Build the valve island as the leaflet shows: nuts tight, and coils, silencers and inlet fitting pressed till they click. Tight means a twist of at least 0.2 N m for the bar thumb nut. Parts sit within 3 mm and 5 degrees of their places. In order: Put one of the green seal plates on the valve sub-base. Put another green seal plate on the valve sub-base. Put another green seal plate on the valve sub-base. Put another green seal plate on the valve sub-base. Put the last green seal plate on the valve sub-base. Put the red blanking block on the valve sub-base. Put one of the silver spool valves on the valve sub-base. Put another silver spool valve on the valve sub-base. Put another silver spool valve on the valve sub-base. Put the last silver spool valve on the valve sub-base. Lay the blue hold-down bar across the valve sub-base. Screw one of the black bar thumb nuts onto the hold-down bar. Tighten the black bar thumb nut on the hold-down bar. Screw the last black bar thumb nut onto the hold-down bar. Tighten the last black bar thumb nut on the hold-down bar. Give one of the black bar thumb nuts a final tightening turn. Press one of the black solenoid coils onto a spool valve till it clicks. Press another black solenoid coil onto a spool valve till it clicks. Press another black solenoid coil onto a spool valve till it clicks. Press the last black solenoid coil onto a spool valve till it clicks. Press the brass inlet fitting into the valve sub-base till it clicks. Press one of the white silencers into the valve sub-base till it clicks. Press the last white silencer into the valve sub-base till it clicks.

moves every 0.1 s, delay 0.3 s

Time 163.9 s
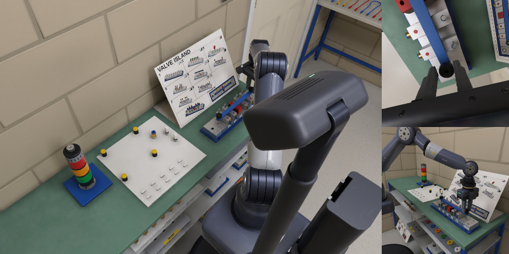C549 R572755522500600500425500566026e565660446

R501499499500524499500
R501499499501545500500
R501499499501554500500
R501499498500558500500
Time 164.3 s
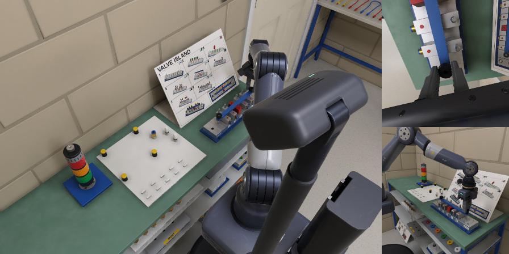C549 R572755522500600500426500567023e565660446

R501499498500558500500
R501499498500558500500
R501499497501557500500
R501499497501557500500
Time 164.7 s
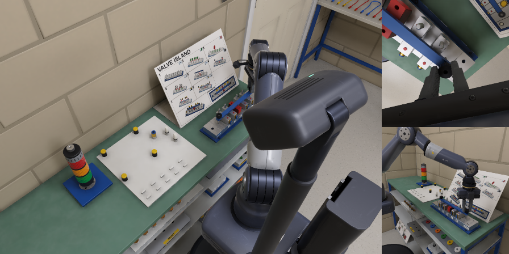C549 R572755523500600500496500600023e565660446

R501499496500557500500
R501499496500558500500
R501499496500558500500
R501499496500557500500
